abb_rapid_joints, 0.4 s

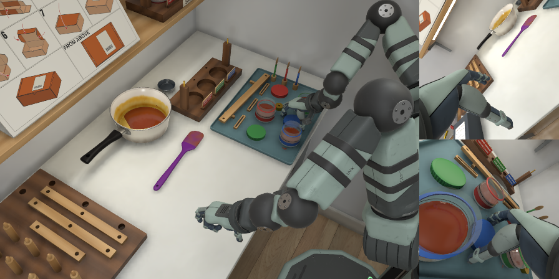R joints 126 35 41 135 66 31 23, 428 -234 16, -1 -2 -100, 94 -35 -1, 75, tips 12 -5 105, 20 83 106, 6 83 105, -8 34 55. L joints 156 -15 -56 135 -53 -3 -24, 401 327 171, 1 1 -100, -100 1 -1, 81, tips 13 11 103, 20 -89 104, 5 -90 105, -9 -33 58. Torso joints 697. Base. Camera 222 718 971, 32 -57 -76, -85 -52 3
T_ROB_R: MoveAbsJ [125.6,34.6,41.2,135.2,66.2,30.8,22.8], vmax, fine, tool0;
T_ROB_R: g_MoveTo 75.2;
T_ROB_R: Set_thumb [12.1,-4.8,104.9];
T_ROB_R: Set_index [20.0,83.2,105.6];
T_ROB_R: Set_middle [5.5,82.8,105.2];
T_ROB_R: Set_ring [-8.4,34.0,55.4];
T_ROB_L: MoveAbsJ [156.4,-14.5,-56.1,135.4,-52.6,-3.0,-23.8], vmax, fine, tool0;
T_ROB_L: g_MoveTo 80.6;
T_ROB_L: Set_thumb [12.6,10.6,103.2];
T_ROB_L: Set_index [19.7,-89.0,104.3];
T_ROB_L: Set_middle [5.5,-89.5,105.2];
T_ROB_L: Set_ring [-8.5,-33.2,58.3];
Set_torso [697.3];
Set_base [0.0,0.0,0.0];

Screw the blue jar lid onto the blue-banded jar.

T_ROB_R: MoveAbsJ [125.6,34.7,41.2,135.2,66.1,30.7,22.7], vmax, fine, tool0;
T_ROB_R: g_MoveTo 68.6;
T_ROB_R: Set_thumb [12.1,-1.8,104.9];
T_ROB_R: Set_index [20.0,79.2,105.6];
T_ROB_R: Set_middle [5.5,77.8,105.2];
T_ROB_R: Set_ring [-8.3,34.0,55.5];
T_ROB_L: g_MoveTo 79.0;
T_ROB_L: Set_thumb [12.6,2.6,105.2];
T_ROB_L: Set_index [19.7,-83.0,106.3];
T_ROB_L: Set_middle [5.5,-85.5,106.3];
T_ROB_L: Set_ring [-8.5,-34.2,55.2];
